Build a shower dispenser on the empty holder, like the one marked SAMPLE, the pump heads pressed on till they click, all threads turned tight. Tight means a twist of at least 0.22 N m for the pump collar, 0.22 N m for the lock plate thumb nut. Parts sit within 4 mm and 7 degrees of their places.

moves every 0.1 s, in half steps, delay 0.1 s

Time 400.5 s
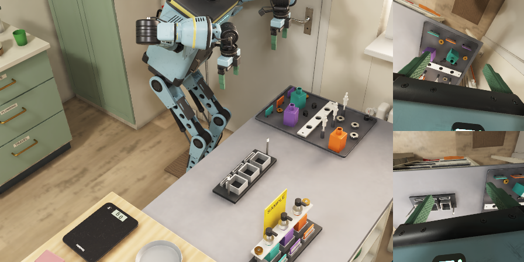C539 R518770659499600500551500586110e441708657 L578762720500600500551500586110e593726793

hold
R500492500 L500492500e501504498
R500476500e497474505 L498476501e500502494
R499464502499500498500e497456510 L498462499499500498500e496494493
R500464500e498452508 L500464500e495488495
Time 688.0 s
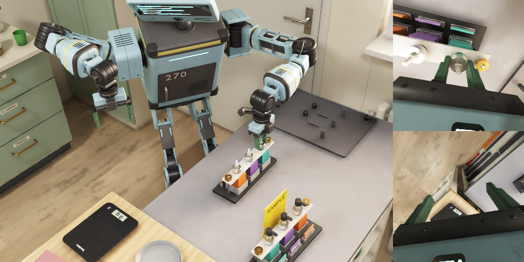C539 R410763588500600500595500530110e352699639 L546811603500600499573500569033e594742662

L496504501500614500500
L498504501500616500500e500498500
L498504501500612500500
L498504501500594500500
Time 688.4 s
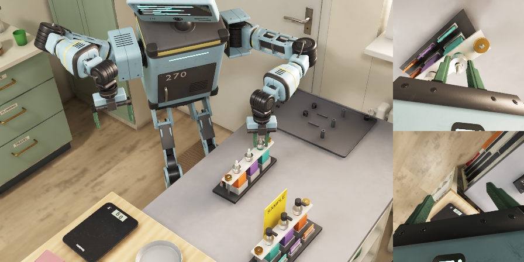C539 R410763588500600500595500530110e352699639 L546811603500600499598500481033e594742662

L498504501500570500500
L498504501500538500500
L498504501500514500500
hold
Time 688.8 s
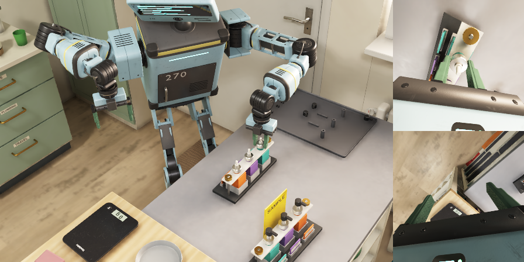C539 R410763588500600500595500530110e352699639 L546811603500600499587500450033e594743662

hold
L498504501500474500510
L498504501500446500509e497496497
L499504502500418500500
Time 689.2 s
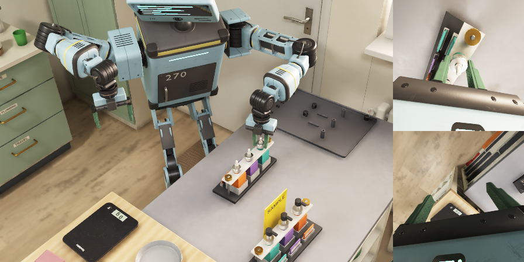C539 R410763588500600500595500530110e352699639 L546812603500600500595500468042e594743662

L501498498500398500500
L502500501499390502500
L500500500499388502500e500496500
L500500500502388501500
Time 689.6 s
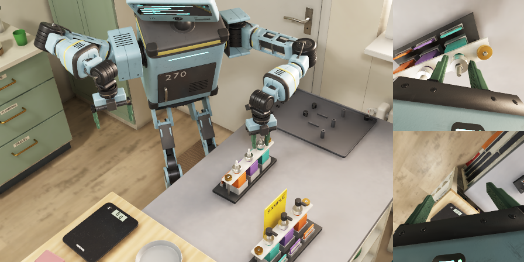C539 R410763588500600500595500530110e352699639 L546812603500600499589500546042e594742662

L501498498502388501500
L501498498499386502500
L502500501500386500500e501496502
L499500502500388500500
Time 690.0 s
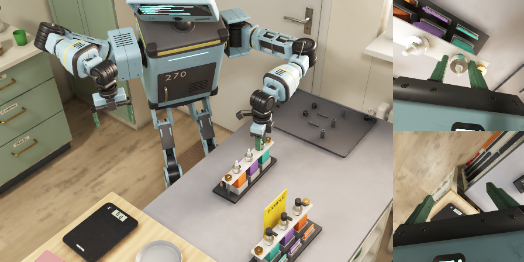C539 R410763588500600500595500530110e352699639 L546811603500600500524500597042e594742662

L498500499500388500500
L500500500499388502500e500498500
L500500500499388502500
L500500500500388500500
